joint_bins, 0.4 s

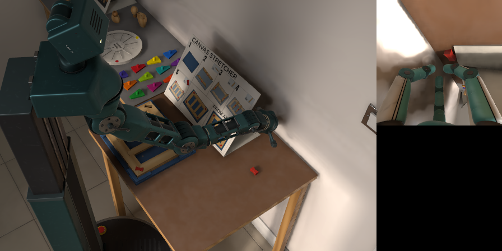R joints -21 38 50 11 -34 -134, 640 326 55, 12 70 -71, -97 22 5, 20, tips 0 -18 152, 16 10 152, -16 9 153. Torso joints 662. Base. Camera 244 -859 1457, 5 64 -76, 100 -8 0

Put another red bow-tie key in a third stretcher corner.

128 132 108 133 145 124 36 128 128 128 128 128 128 128 128 128 128 128 128 128
